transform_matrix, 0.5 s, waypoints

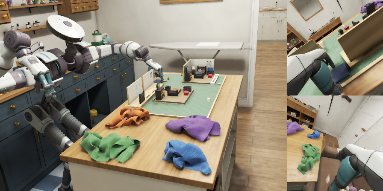R 523 -605 300, 1 1 -100, 93 -36 1, 119, tips 21 -14 152, 30 130 154, 6 130 155. L 562 469 32, 2 -1 -100, -100 1 -2, 46, tips 21 -12 153, 22 -103 155, 9 -54 93. Base. Camera 1431 -1428 670, -43 83 -34, 90 44 -7
right matrix: 0.358 0.934 0.009 0.523 0.934 -0.358 0.006 -0.605 0.009 0.007 -1.000 0.300; gripper: 0.119; thumb: 0.021 -0.014 0.152; index: 0.030 0.130 0.154; middle: 0.006 0.130 0.155
left matrix: -0.006 -1.000 0.018 0.562 -1.000 0.006 -0.009 0.469 0.009 -0.018 -1.000 0.032; gripper: 0.046; thumb: 0.021 -0.012 0.153; index: 0.022 -0.103 0.155; middle: 0.009 -0.054 0.093
base: 0.000 0.000 0.000

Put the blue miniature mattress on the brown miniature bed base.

right matrix: 0.358 0.934 0.010 0.523 0.934 -0.358 0.006 -0.605 0.009 0.007 -1.000 0.300
left matrix: -0.006 -1.000 0.018 0.562 -1.000 0.006 -0.009 0.469 0.009 -0.018 -1.000 0.028; thumb: 0.022 -0.012 0.153; index: 0.022 -0.104 0.155
